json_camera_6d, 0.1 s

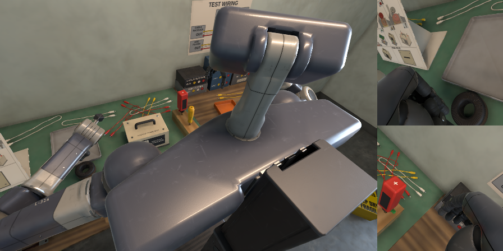R 126 -213 883, -15 70 69, -69 -58 44, 79, tips 15 0 125, 21 94 126, 4 94 126, -13 94 121, -27 93 108. L -430 134 730, -7 67 74, 99 15 -4, 0, tips 21 -44 80, 18 -48 125, 6 -43 74, -10 -40 66, -22 -39 59. Base. Camera 789, 8 -68 -73
{"right": {"position": [0.126, -0.213, 0.883], "rotation": [-0.711, 0.409, -0.571, -0.686, -0.582, 0.437], "gripper": 0.079, "thumb": [0.015, 0.000, 0.125], "index": [0.021, 0.094, 0.126], "middle": [0.004, 0.094, 0.126], "ring": [-0.013, 0.094, 0.121], "little": [-0.027, 0.093, 0.108]}, "left": {"position": [-0.430, 0.134, 0.730], "rotation": [0.134, -0.725, 0.676, 0.988, 0.149, -0.036], "gripper": 0.000, "thumb": [0.021, -0.044, 0.080], "index": [0.018, -0.048, 0.125], "middle": [0.006, -0.043, 0.074], "ring": [-0.010, -0.040, 0.066], "little": [-0.022, -0.039, 0.059]}, "base": [0.000, 0.000, 0.000]}

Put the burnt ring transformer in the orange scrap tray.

{"right": {"position": [0.156, -0.204, 0.874], "rotation": [-0.913, 0.187, -0.363, -0.383, -0.699, 0.603], "gripper": 0.079, "thumb": [0.014, 0.000, 0.124], "index": [0.021, 0.094, 0.126], "middle": [0.004, 0.093, 0.125], "ring": [-0.013, 0.094, 0.121], "little": [-0.028, 0.094, 0.107]}, "left": {"position": [-0.432, 0.142, 0.742], "rotation": [-0.014, -0.733, 0.681, 0.997, 0.042, 0.065], "gripper": 0.000, "thumb": [0.022, -0.045, 0.081], "index": [0.017, -0.048, 0.124], "middle": [0.006, -0.043, 0.074], "ring": [-0.010, -0.040, 0.066], "little": [-0.022, -0.039, 0.060]}, "base": [0.000, 0.000, 0.000]}
